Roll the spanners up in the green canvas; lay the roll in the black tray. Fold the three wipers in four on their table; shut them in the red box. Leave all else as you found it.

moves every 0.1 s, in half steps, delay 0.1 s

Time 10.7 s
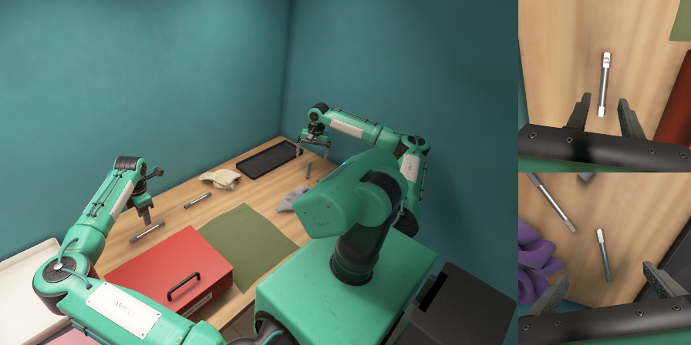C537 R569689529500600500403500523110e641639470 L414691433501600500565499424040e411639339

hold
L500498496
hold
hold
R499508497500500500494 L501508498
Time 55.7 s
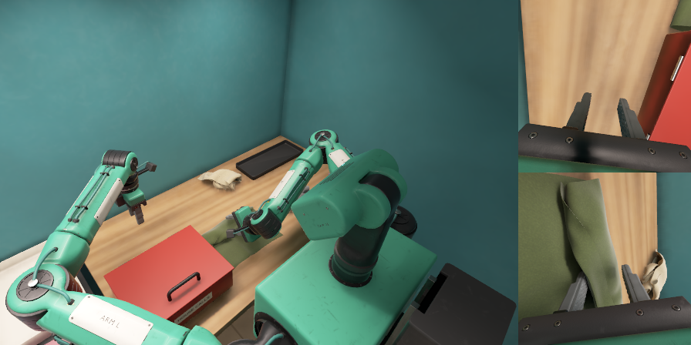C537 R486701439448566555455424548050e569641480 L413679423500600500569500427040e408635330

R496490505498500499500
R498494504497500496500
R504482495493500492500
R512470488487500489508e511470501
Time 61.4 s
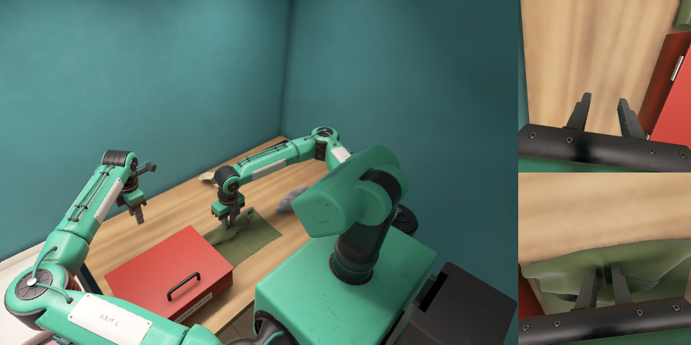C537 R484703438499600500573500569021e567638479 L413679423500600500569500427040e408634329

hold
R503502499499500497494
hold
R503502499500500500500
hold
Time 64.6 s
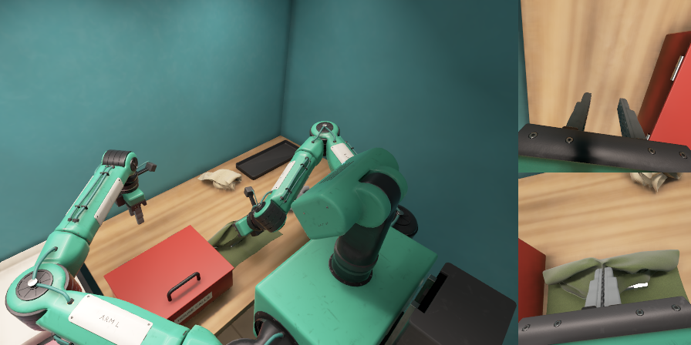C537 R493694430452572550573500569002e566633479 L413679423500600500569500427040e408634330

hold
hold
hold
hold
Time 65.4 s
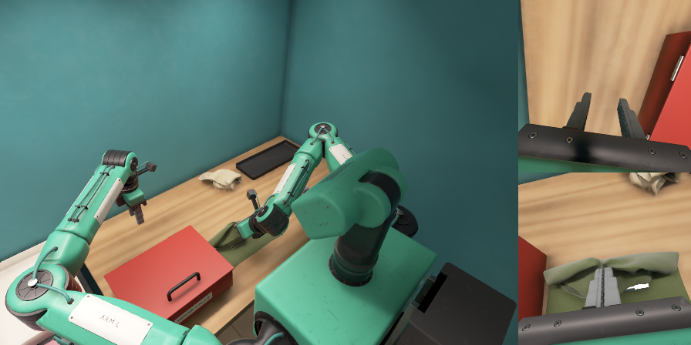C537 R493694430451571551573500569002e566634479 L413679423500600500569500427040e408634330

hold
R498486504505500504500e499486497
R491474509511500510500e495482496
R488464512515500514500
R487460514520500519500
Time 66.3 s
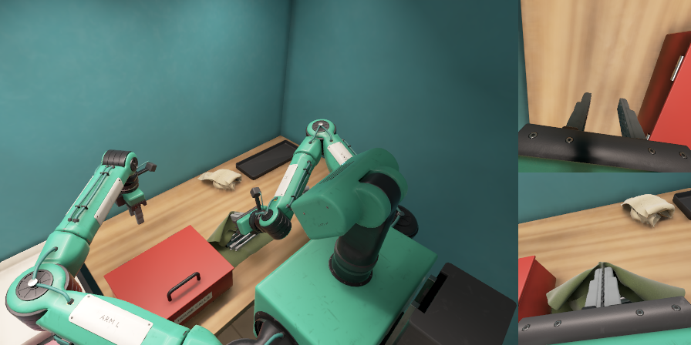C537 R489685434440548564573500569002e562631477 L413679423500600500569500427040e408634330

R496484505520500519500
R499488502519500516500
R500492500514502513500
R500494500509500509500
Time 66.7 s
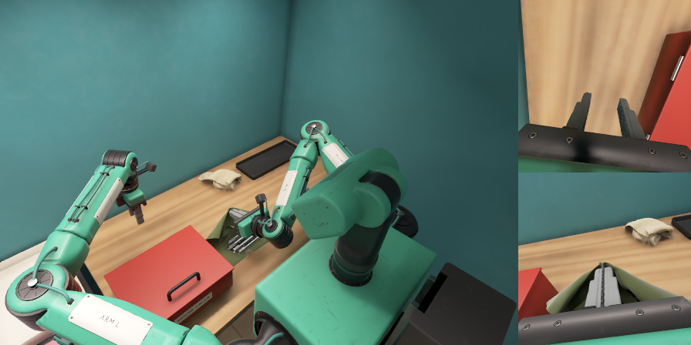C537 R488682435434530569573500569002e557632476 L413679423500600500569500427040e408634330

R500496500505500504500
hold
hold
R503498499
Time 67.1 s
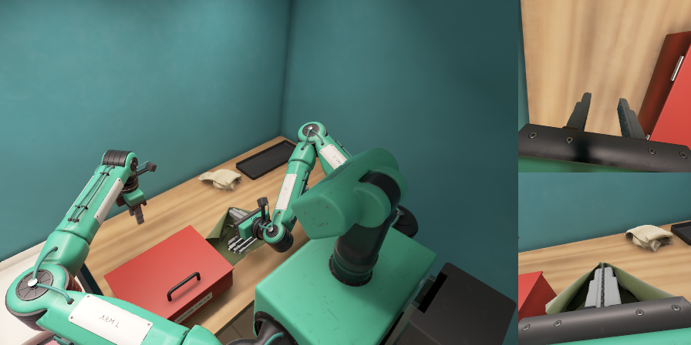C537 R488682435434526570573500568002e557632475 L413679423500600500569500427040e408634330

hold
hold
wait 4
R496500505495500496500
R490502511488500488500e523484507
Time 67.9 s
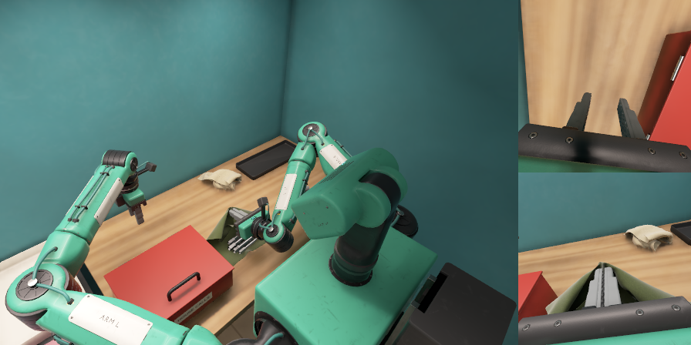C537 R488682435434527570573500569002e557632476 L413679423500600500569500427040e408634330

R484506519480500481500e539480512
R480508523474500476500e547480514
R479510525471500472500e547482514
R479508525471500472500e541482511
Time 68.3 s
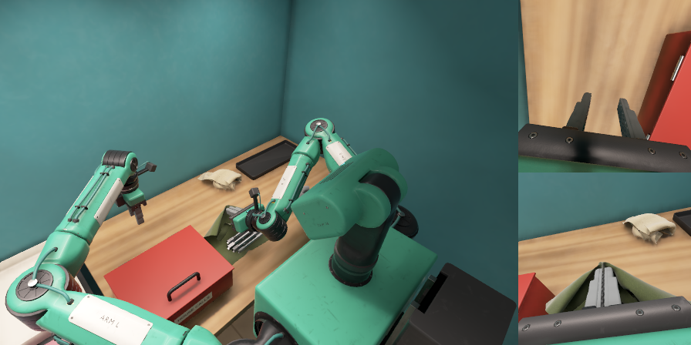C537 R484683440440547565573500568002e566627478 L413679423500600500569500427040e408634330

R480510523471498472500e530486503
R478512523471498472500
R478512523470500474500
R480516522470500474500
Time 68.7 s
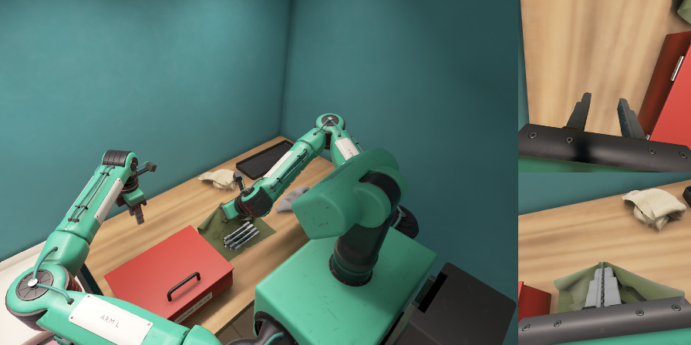C537 R479686445452571551573500569002e571625479 L413679423500600500569500427040e408634330

R480518522471500472500
R481522520473500473500
R482522518473500473500e484504497
R484524519471500472500
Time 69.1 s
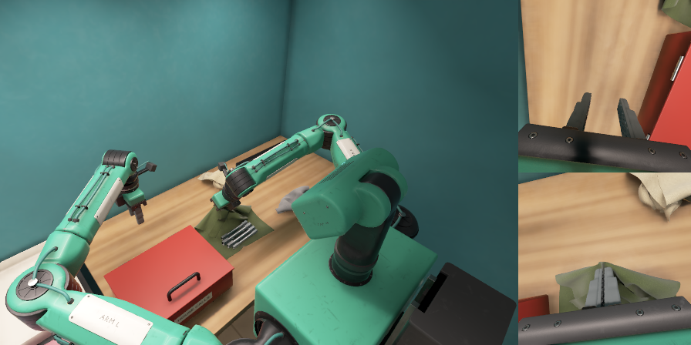C537 R474691450468588534573500568002e569626479 L413679423500600500569500427040e408635330

R484524519471500472500
R485524517473500473500
R487524514473500473500
R489524513473500473500
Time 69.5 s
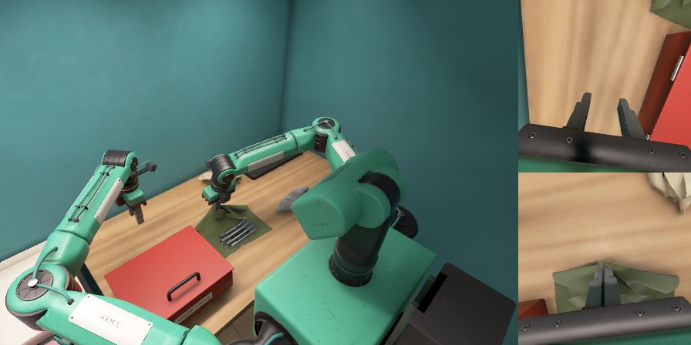C537 R471696454487598514573500569002e563630477 L413679423500600500569500427040e408635330

R490526511471500472500
R490526511472500475500
R491524509476500477500
R495520506479500479500e453520482
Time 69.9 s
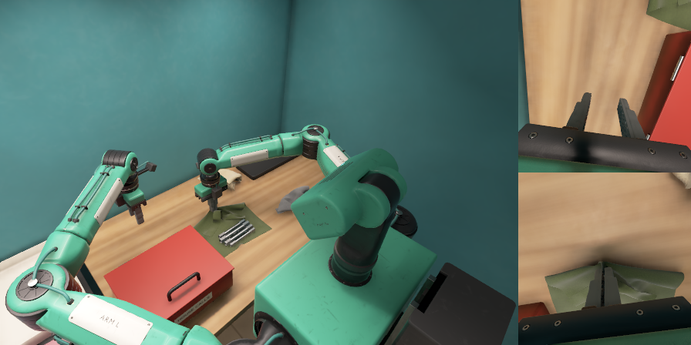C537 R468702457507599492573500569002e554637475 L413679423500600500569500427040e408635329

R496514505486500484500
R498510504489500490500
R502506501 L503498499
R502500501498500499500
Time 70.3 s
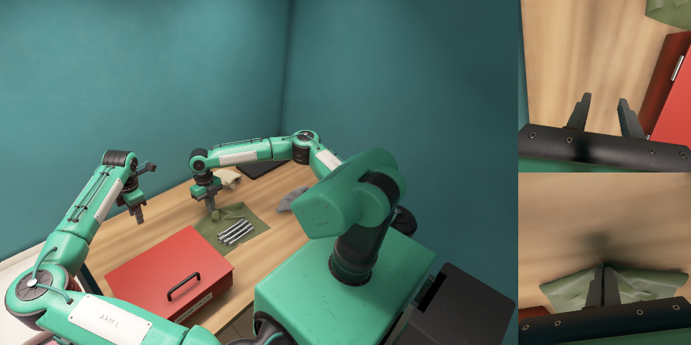C537 R467705458517597482573500569002e550639473 L413679423500600500569500427040e408634329

hold
hold
hold
R503498499500500500518
hold
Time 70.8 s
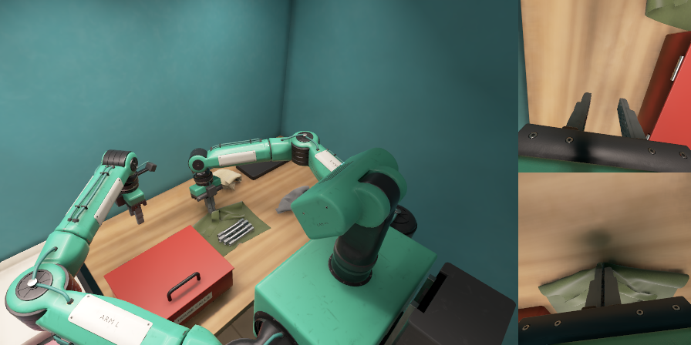C537 R467706458518597481573500569002e549640473 L413679423500600500569500427040e408634330

hold
hold
R501498498500500500520
hold
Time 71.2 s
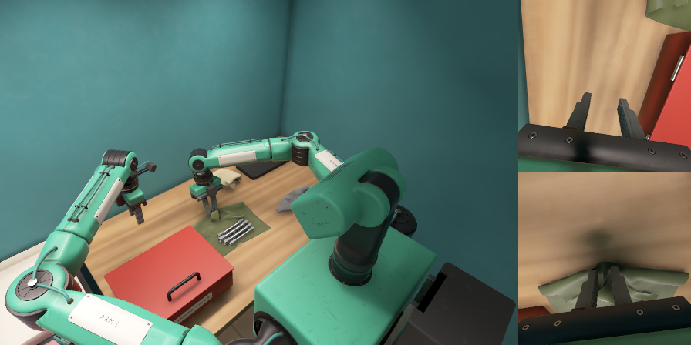C537 R467705458518597481573500569020e550640473 L413679423500600500569500427040e408634330

hold
hold
R503498499
R504488502505494504500
R505478503509488509500
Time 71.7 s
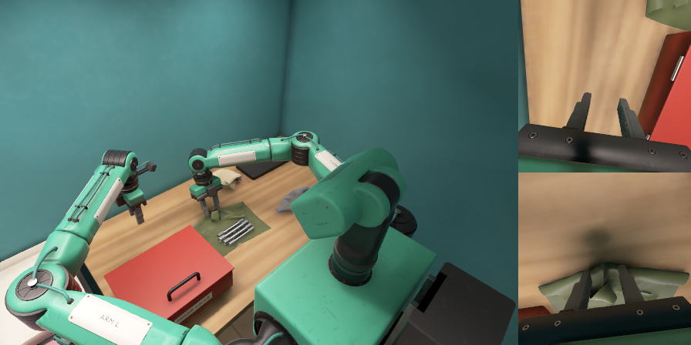C537 R467705458517597482572500570040e550639473 L413679423500600500569500427040e408634330

R507464504513482515500
R508456506514476520500
R508458506516474521500
R509466504517472520496
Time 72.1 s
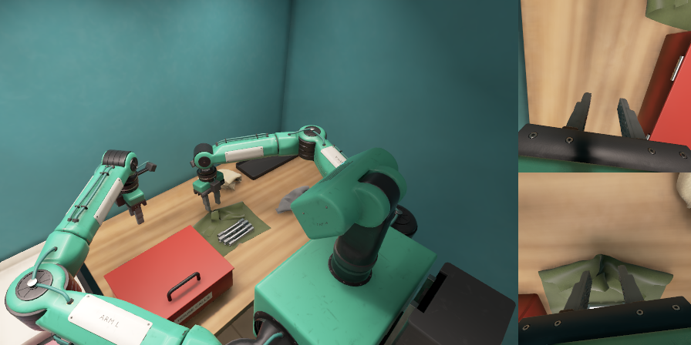C537 R468697459506600495559501581040e557634476 L413679423500600500569500427040e408634329

R513478504512468512500
R516488503504464506496
R520492501499462502500e515496505
R521492499500462500495
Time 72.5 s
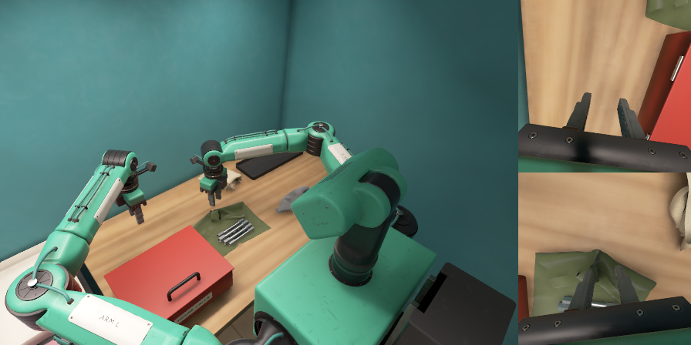C537 R471694460500600500536500593032e562632477 L413679423500600500569500427040e408634330

R521492499501462498500
R521494497501462498496 L505498498500500500496
R523494498500462500500 L522498504
R525492499500462500495 L548500510500500500494
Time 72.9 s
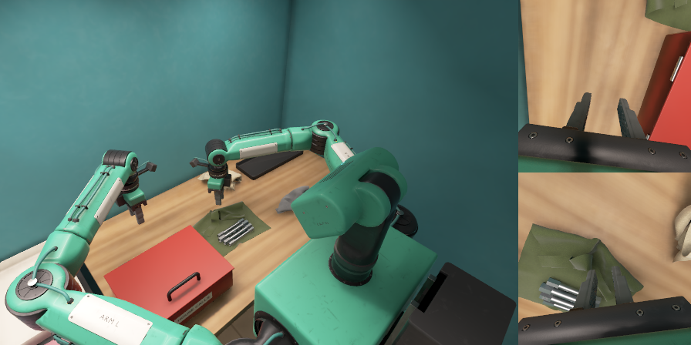C537 R476693460500600500508500600023e567631479 L415679423501600500569500427036e408634330

R528494498500462500500 L576502517500500500494
R528494498500462500496 L596504523
R528496498498462499500e518500504 L604508524500500500494
R529496496498462499496e522494504 L605512522
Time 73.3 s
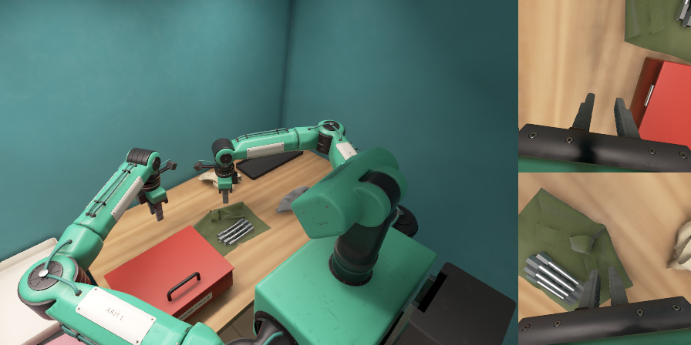C537 R481692460500600500479500598014e572632480 L434680428500600500569500427024e411635337

R530496497500462500500e524500505 L602518519500500500494
R531494495502462501500 L600522518
R533496496500462500500 L590524515500500500494
R534496494501462498497 L577526511
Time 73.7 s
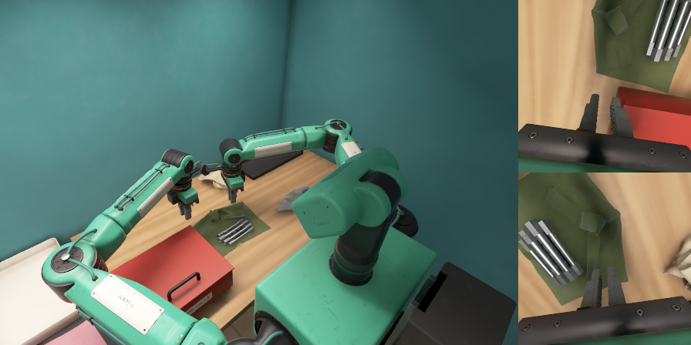C537 R488691459499600500452500588010e578632481 L455685431500600500569500427012e415637347

R531498495501466498500 L558522509501500498496
R527498495500472500497 L540514504e514502522
R520498496500478500500 L520506501500500500497e506500510
R516498495500484500500 L507500499
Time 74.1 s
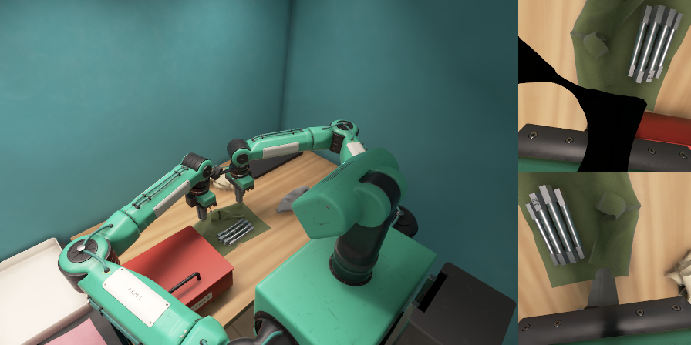C537 R494691459500600500434500575000e583633482 L464688433500600500569500427000e418639351

hold
hold
hold
R501498498
hold
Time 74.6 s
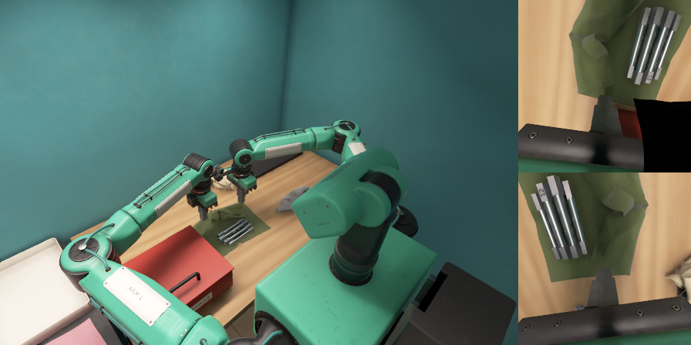C537 R495691459500600500432500573000e584632482 L464688433500600500569500427000e418639351

R502496496 L500498496
R500496496
hold
L499500497
hold
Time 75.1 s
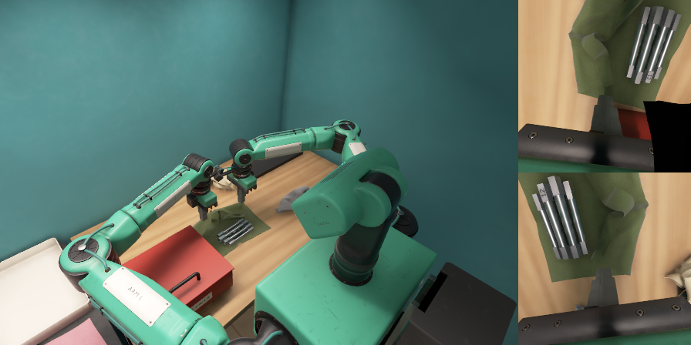C537 R495691458500600500432500573000e584632482 L464689433500600500569500427000e418639351

hold
R501506494 L503508499
R501518489 L506520501
R501530485 L509534500
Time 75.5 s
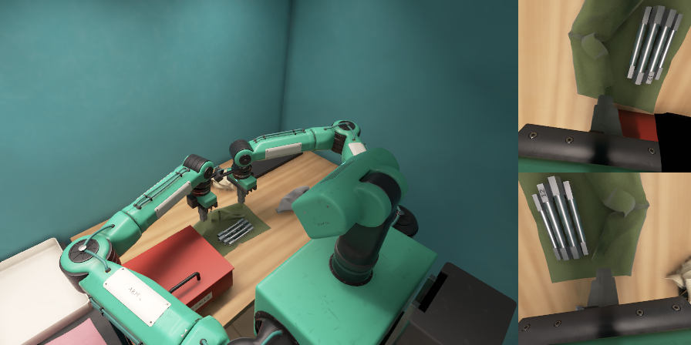C537 R495693457500600500432500573000e584633482 L464691433500600500569500427000e418640352

R501538485e491510500 L509544500
R503542486e489512499 L509550500
R501540489e491520500 L506548501
R501536494 L503544499
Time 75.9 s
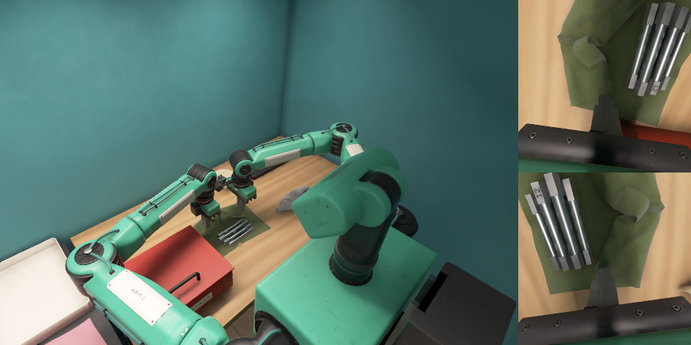C537 R495701455500600500432500573000e583635482 L466700433500600500569500427000e419644352

R502532496 L501538498
R501524498 L499528497
R498516499 L498518499
R491508509 L488508507
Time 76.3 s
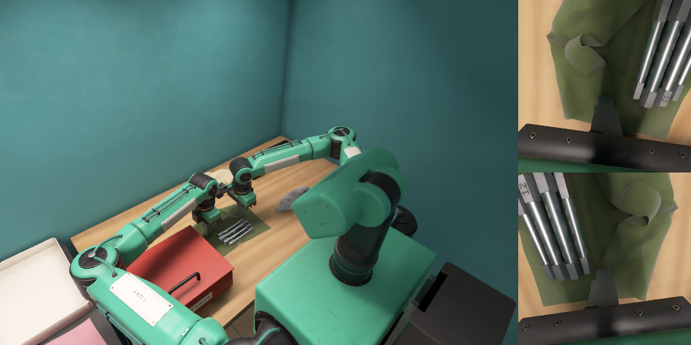C537 R495708455500600500432500573000e582639482 L466708434500600500569500427000e419650353

R482502522 L474502516
R479500530 L467502522e503496504
R478500531 L466502523
R479500530 L467502522
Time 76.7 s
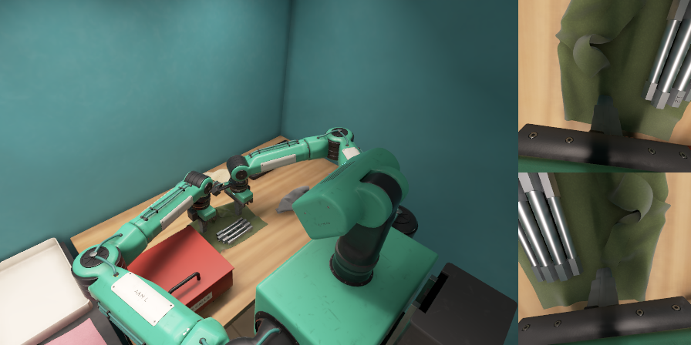C537 R491708461500600500432500573000e580640482 L460708438500600500569500427000e420649354

R479500530 L468502520
R479500530 L468502520
R476500531 L467502522
R476500531 L467502522
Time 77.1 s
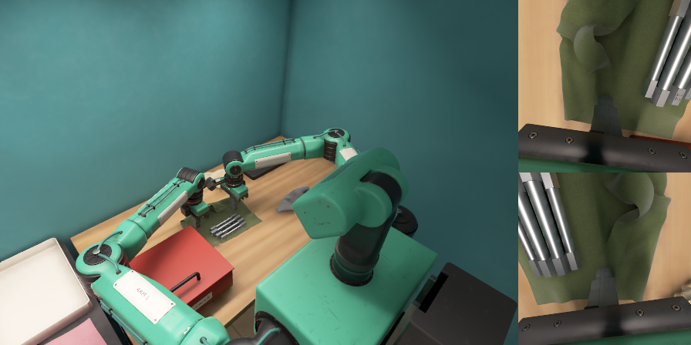C537 R486708467500600500432500573000e577641482 L454708443500600500569500427000e421649355

R480500528 L468502520
R488500516 L479502512
R496500505
Re492494498
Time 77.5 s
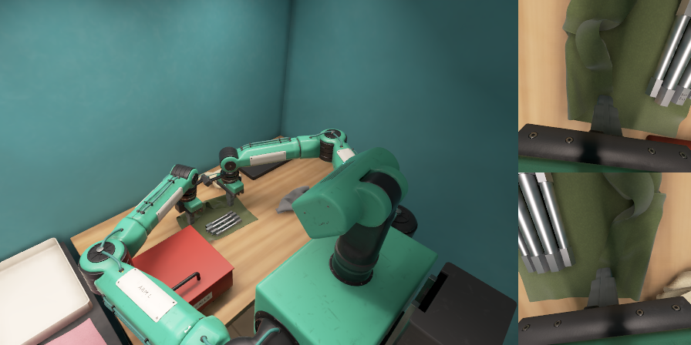C537 R483708471500600500432500573000e575641481 L449708446500600500569500427000e422649357

hold
hold
R513500497 L510502498
R524500496 L522502495
